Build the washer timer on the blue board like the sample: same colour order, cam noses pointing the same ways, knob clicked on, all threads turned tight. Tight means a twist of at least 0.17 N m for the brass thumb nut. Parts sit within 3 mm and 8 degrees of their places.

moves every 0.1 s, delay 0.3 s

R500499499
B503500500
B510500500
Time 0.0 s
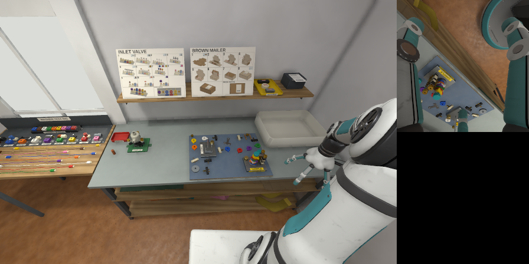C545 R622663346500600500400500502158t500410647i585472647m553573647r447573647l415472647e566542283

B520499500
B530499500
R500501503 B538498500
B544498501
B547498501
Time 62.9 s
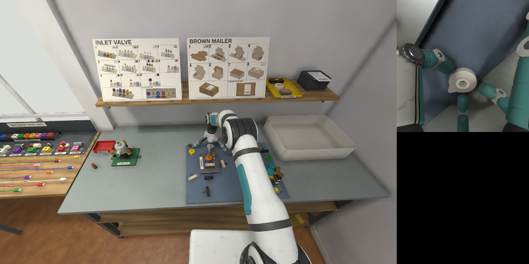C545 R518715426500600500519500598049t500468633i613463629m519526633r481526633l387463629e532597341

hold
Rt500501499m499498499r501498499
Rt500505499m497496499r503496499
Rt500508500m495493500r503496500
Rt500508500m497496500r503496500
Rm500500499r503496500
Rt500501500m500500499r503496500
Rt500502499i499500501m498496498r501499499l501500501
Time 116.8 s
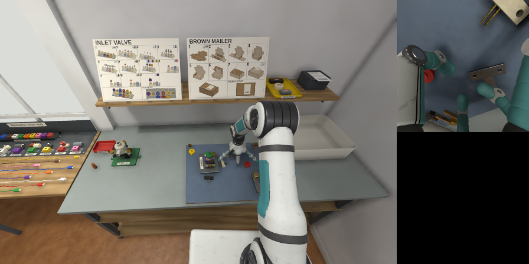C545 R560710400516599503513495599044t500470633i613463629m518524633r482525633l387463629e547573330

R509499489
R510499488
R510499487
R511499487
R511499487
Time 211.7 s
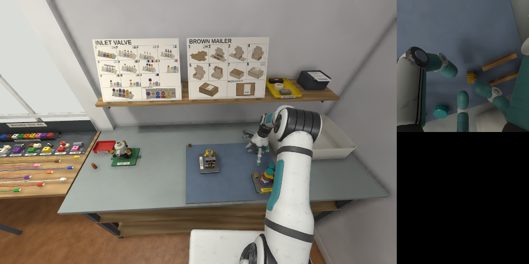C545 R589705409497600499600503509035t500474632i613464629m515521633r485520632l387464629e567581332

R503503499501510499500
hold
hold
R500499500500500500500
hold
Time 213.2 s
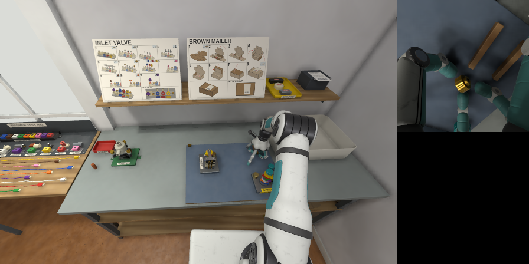C545 R594714410500600500592500462035t500474632i613464629m515521633r485520632l387464629e569588335

hold
Rt500504500m498497500r502498500
Rt500507500m496494500r504495500
Rt500510500m494492500r506492500
Rt500511500m493491499r506491500
Rt500501499i499500501m498498498r501499499l501500501
Rt500501497i495501504m498498497r501498497l505501504
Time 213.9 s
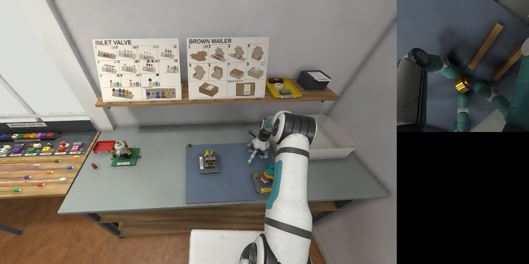C545 R594714410500600500592500462027t500479633i613464629m513518633r487518632l387464629e569588335

R500497499i494502505l506502505
R500492499t500504497i494502505m498497498r502497498l506502505
R498486498i494502505l506502505
R493483496i494502505l506502505
R485485493i494502504l506502504
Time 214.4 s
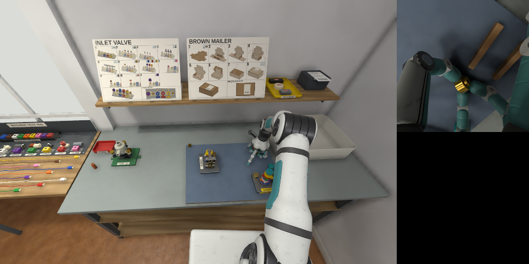C545 R594713410500600500592500462020t500482632i608465633m510514632r489514632l392465633e569587334

R476490490i494502504r503497498l506502504
R470495488i494502504l506502504
R469499488i493502504l507502504
R473504489i493502504m497497498l507502504
R480509491i493502504l507502504
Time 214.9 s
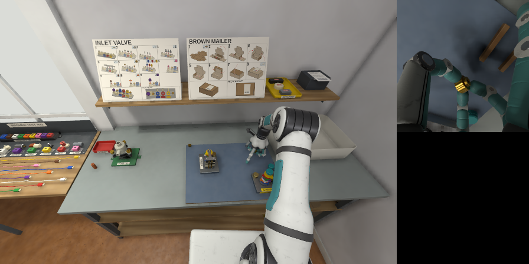C545 R587707408500600500592500462019t500483632i600467639m511514632r489514632l400467639e566580332

R488509494
hold
hold
hold
hold
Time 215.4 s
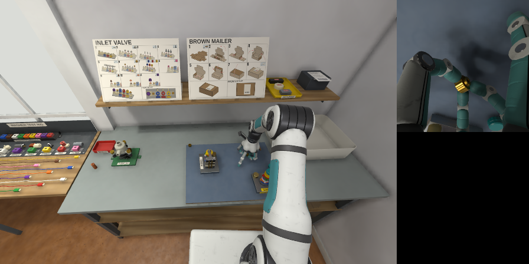C545 R575710403500600500592500462019t500483632i591470644m511514633r490514632l409470644e560577331

R500503499
R500507499
R500508499
R501507500
R501506499
hold
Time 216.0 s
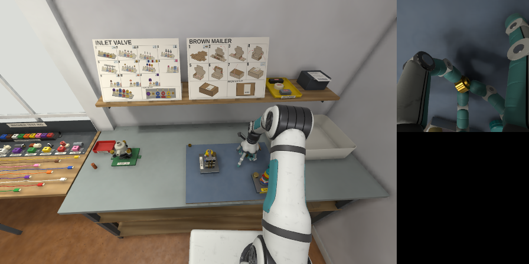C545 R575712403500600500592500462019t500483632i590471645m511514633r490514632l410471645e560578332

hold
Rt500502499m499499499r501498499l501500501
Rt500500499m500499500r500499500l501500500
Rt500499500m500501500r500501500l501500500
Rm500501500r500501500
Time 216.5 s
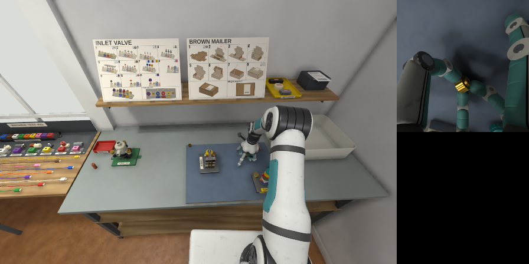C545 R575713404499600501592501462019t500483632i590470645m511514633r490514632l408470644e560579333

Rt500499500m501501500r499501500
Rt500499500m501501500r499501500
Rt500495499i502500499m503504499r497504499l501500501
Rt500491500i506499497m505507499r495507499l492497496
Rt500489501i517495489m506509500r494509500l483494489
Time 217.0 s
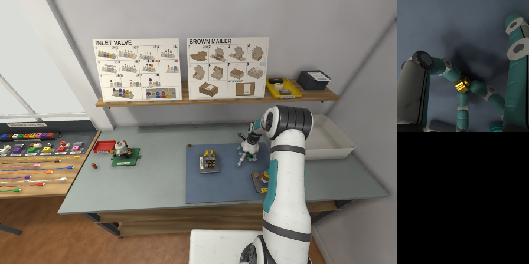C545 R575713404499600501592501462022t500481632i590470645m511515633r489515633l407470643e560579333

Ri516496490m505508501r495507501l483494487
Rt500495501i516496488r497505501l486496488
Rt500498500i515496487l495499495
Ri507498494m501501500l497499497
R500498499i502499498l497499498
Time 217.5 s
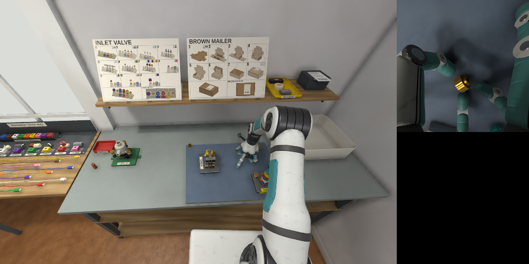C545 R575714404500600501592501462043t500470632i603466637m517523633r483524632l393465634e560579333

R500497499i498500502l498499498
R500494499l496499497
R500493499
R499493500
R498494500
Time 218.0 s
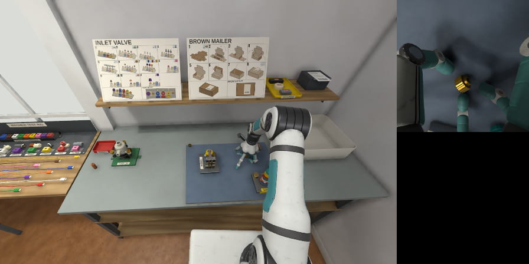C545 R575714403500600500592500462048t500468632i614463628m519526633r482526633l389464631e560579333

R496495502
R494497503
R492498503
R491499503
R490499504
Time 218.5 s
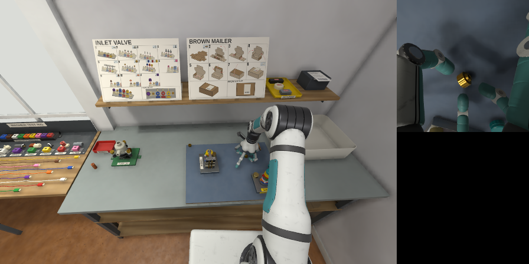C545 R574711404500600500592500462048t500468632i613463629m519526633r481526633l388464630e559577332

R492499503
hold
hold
hold
hold
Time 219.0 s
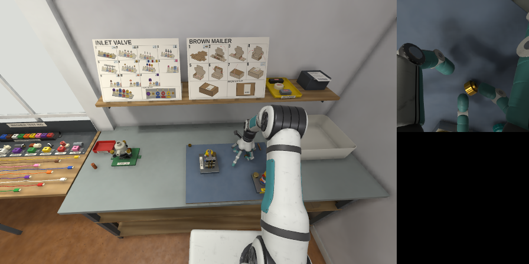C545 R569711406500600500592500462048t500468632i613463629m519526633r481526633l388464630e557578333

hold
R501499499
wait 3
R502500500
R503500501
R503499503
R503498504
R503497505
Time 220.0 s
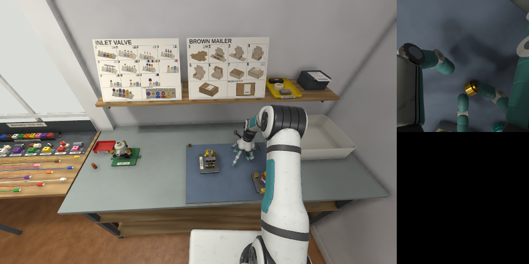C545 R569711406500600500592500462048t500468632i613463629m519526633r481526633l388464630e557578333

R503498506
R503498507
R503498507
R503498508
R503499507
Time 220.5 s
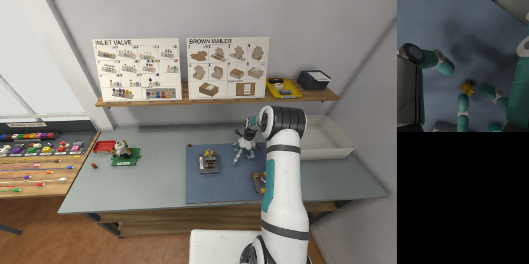C545 R571710409500600500592500462048t500468632i613463629m519526633r481526633l388464630e558580334

R503499505
R502498503
hold
R500499500
hold
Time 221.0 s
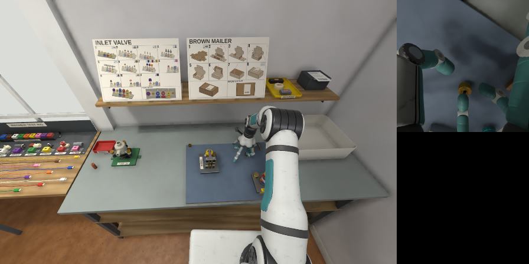C545 R572710413500600500592500462048t500468632i613463629m519526633r481526633l388464630e558583335

hold
R501486498500497500500
R503474496500493500500
R507473491500484500500
R509482486500475500500
R510490486500473500500
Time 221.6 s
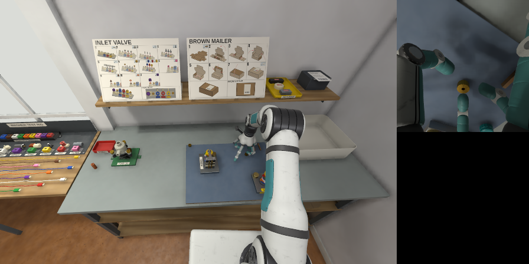C545 R573706414500600500594500465048t500468632i613463629m519526633r481526633l388464630e558582335

R509495488500478500500
R505498493500488500500
hold
hold
R500499499
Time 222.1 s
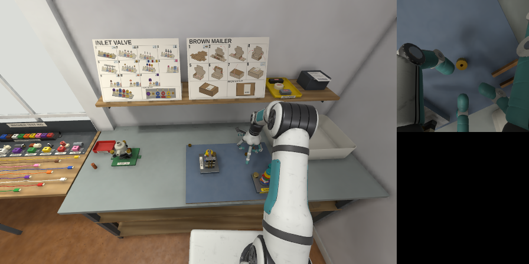C545 R577699408500600500600500503048t500468632i613463629m519526633r481526633l388464630e560574330

hold
Rt500498502i498501501m501502502r498502502l500500499
Rt500486510i492503506m508512510r491512510l506502505
Rt500466516i483505512m521529516r479529516l516505511
Rt500453512i478507514m529540511r471540511l521507512
Rt500457504i480506512m526535503r474535503l518506509
hold
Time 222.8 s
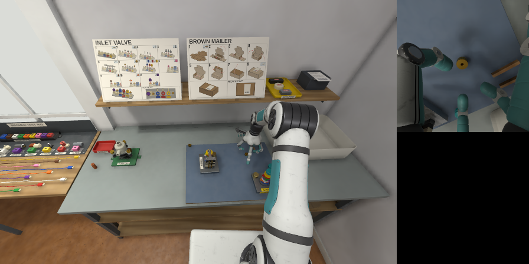C545 R577699408500600500600500504064t500460639i608465633m523532640r477533639l394466635e560574329

Rt500489498i494502503
hold
hold
hold
R500499499500492500500t500506500i496501500m498497500r503497500l503501500
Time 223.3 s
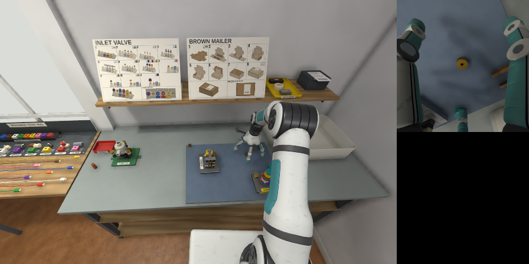C545 R577699408500600500600500504158t500411647i586472646m553572647r447572646l415473647e560574329

R500500499500483500500t500510500i493502500m496494500r505494500l507502500
R500500499500479500500t500511500i491503500m494492500r506492500l509503500
R501500499500478500500t500509500i490503500m494492500r506492500l510503500
R501500499500476500500t500506500i490504500m494492500r506491500l510503500
R500500499500474500500t500505500i490504500m494491500r506491500l510503500
